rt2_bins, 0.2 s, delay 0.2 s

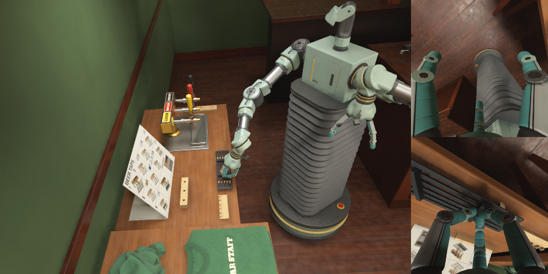R 650 -65 31, 29 -18 -94, 52 86 -1, 2, tips 0 -14 145, 5 4 144, -5 4 145. L 334 360 450, 0 0 -100, 84 -54 0, 142, tips 0 82 147, 71 -41 147, -71 -41 147. Base. Camera 1203 837 1204, -34 -68 -65, -86 51 -8

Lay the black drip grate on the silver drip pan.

0 127 126 144 128 128 128 244 128 128 128 128 128 128 128 128 128 128 128 128 128 128 128 0 128 128 128 128 128 128 128 128 128 128 128 128
